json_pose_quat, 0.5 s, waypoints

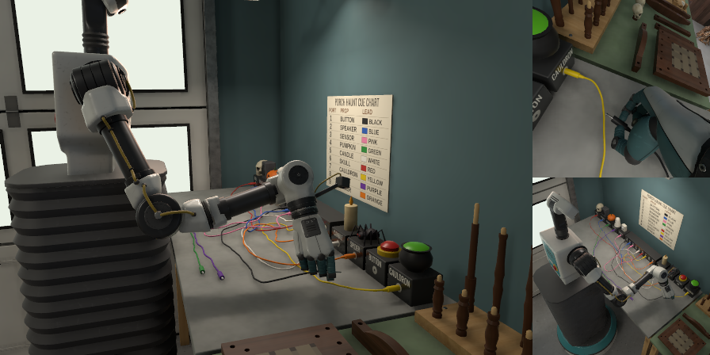R 474 -444 39, 24 17 -96, -15 -97 -21, 2, tips 18 34 107, 19 57 108, 7 45 62, -10 43 56, -22 42 51. Base. Camera 117 -1198 419, 28 94 -19, 96 -29 -2
{"arm": {"position": [0.474, -0.444, 0.039], "rotation": [0.094, -0.985, 0.088, -0.112], "gripper": 0.002, "thumb": [0.018, 0.034, 0.107], "index": [0.019, 0.057, 0.108], "middle": [0.007, 0.045, 0.062], "ring": [-0.010, 0.043, 0.056], "little": [-0.022, 0.042, 0.051]}, "base": [0.000, 0.000, 0.000]}

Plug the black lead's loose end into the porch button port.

{"arm": {"position": [0.524, -0.424, 0.015], "rotation": [0.102, -0.989, 0.012, -0.107], "gripper": 0.000, "thumb": [0.020, 0.043, 0.102], "index": [0.020, 0.049, 0.104], "little": [-0.021, 0.042, 0.051]}}
